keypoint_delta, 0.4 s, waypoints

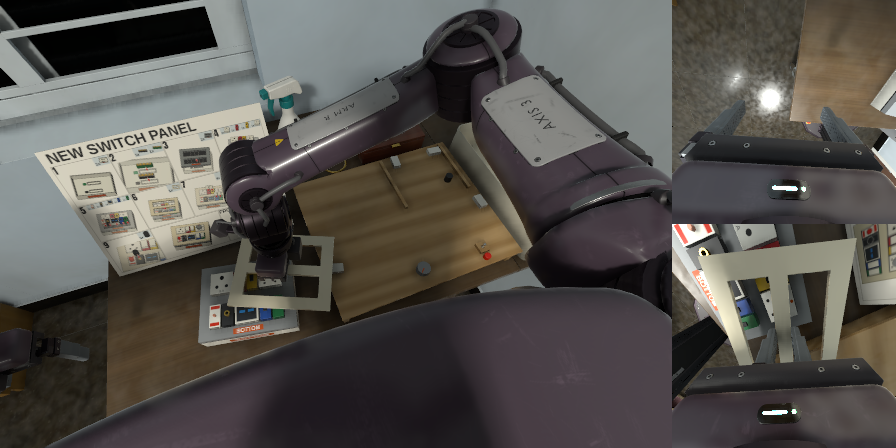R -106 596 238, -1 100 0, 5 0 100, 20. L -488 572 51, 0 100 0, 94 0 34, 110. Base. Head -20 60. Camera 698, 0 87 50, 100 0 0

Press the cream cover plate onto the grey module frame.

R425508461508499519498499478 L500500500 B500500500
